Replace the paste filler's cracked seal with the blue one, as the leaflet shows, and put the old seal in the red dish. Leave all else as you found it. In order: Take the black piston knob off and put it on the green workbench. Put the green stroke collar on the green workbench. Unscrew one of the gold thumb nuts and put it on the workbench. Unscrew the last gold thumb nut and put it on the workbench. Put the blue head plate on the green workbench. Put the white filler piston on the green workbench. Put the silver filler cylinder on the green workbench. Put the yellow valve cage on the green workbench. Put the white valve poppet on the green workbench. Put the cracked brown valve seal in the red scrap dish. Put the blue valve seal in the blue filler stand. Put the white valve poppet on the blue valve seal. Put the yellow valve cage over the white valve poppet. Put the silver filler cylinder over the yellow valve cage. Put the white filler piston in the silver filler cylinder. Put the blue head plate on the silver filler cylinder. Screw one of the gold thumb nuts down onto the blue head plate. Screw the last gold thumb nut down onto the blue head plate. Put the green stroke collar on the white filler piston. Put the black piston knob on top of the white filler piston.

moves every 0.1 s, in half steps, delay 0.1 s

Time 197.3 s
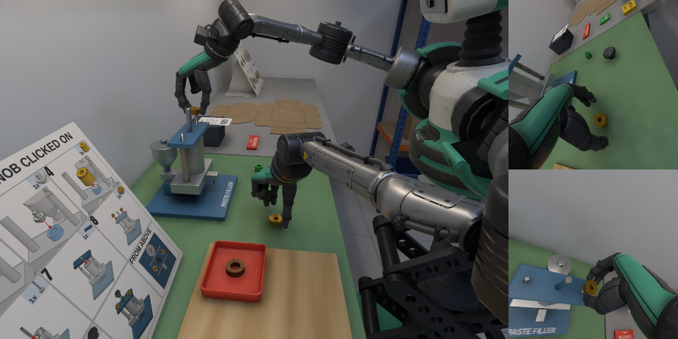C527 R469556427500600500409500542024t515527624i524566625m506566625r490543557l478541552e556522473 L518601387500600501532501405068t515495625i524412626m506412626r490460566l479460559e554538286

R503516500t501509498i499495499m500496499l501500500
R501516501t501511498r500500499l500501499
R500516500t501513497i499493498m500494498
R500514500t501514496
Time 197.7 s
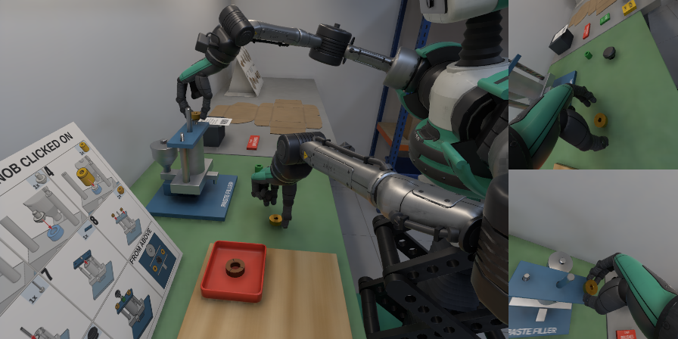C527 R469559428500600500409500542023t515527624i524566626m506566625r490542557l478542552e556523474 L518601387500600501532501405068t515495625i524412626m506412626r490460566l479460559e554538286

R501508499500508500500t501511497i499494498m500495498r500501499l500500499
R501502499500518500500t501508498i499495499m500496499
R501500499500534500500t501507499
R501500499500548500500t502509498m500495498
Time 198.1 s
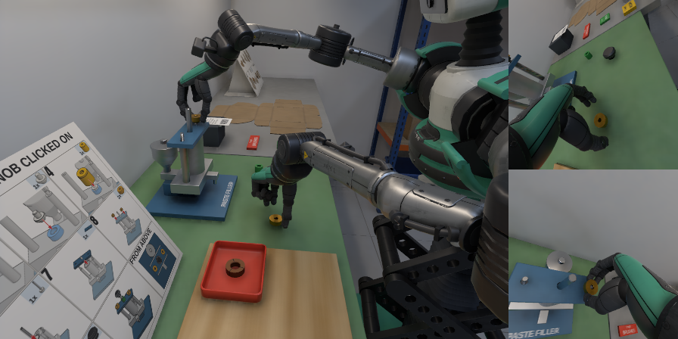C527 R469561428500600500413500550023t515528624i524566625m506566625r490543556l478542551e555524473 L518601387500600501532501405068t515495625i524412626m506412626r490460566l479460559e554538286

R501502499500556500500i499494498
R503502500500554500500t501508498i499495498m500496498
R503500500500534500500t501506499i499496499
Rt501508498i499494499m500495499
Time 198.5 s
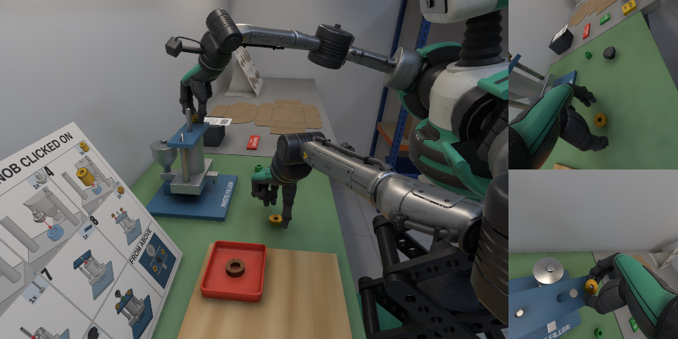C527 R469561428500600500438500578023t515528624i524566625m506566625r490543556l478542551e553523461 L518601387500600501532501405068t515495625i524412626m506412626r490460566l479460559e554538286

Rt502513497i499491498m500492498
Rt502517495i499490497m499491497
Rt502512497i499493498m499493498
R500500500t500504499i499498499m500498499
R499498504t500499500i499501500m501501500
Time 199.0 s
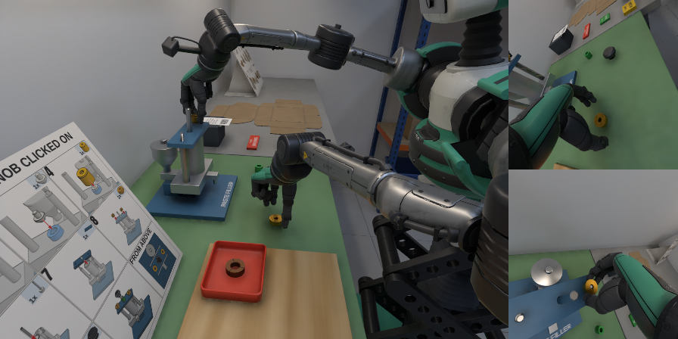C527 R469561428500600500440500580022t515528624i524566625m506566625r490543556l478542551e553523459 L518601387500600501532501405068t515495625i524412626m506412626r490460566l479460559e554538286

R496498507t500498500i500502500m501502500
R491498511t500498500i500503500m500503500
R480498517t500499500i500503500m500504500
R469500519t500498499i500506500m500506500r500499501l500499501
